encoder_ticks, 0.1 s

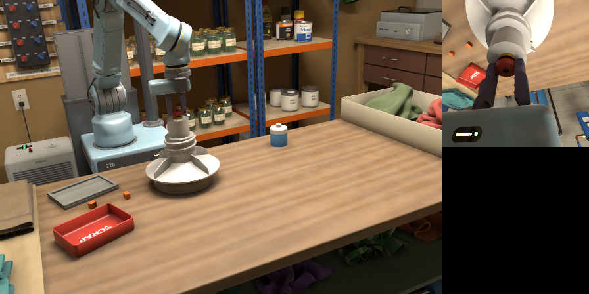R joints -5 24 11 93 -26 74 6, 553 114 210, 0 0 -100, 16 99 0, 25. Torso joints 449. Base. Camera 1591 -223 521, -86 37 -37, 42 91 -6
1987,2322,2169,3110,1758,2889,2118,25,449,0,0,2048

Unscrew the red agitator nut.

2038,2318,2240,3125,1730,2885,1852,15,449,0,0,2048
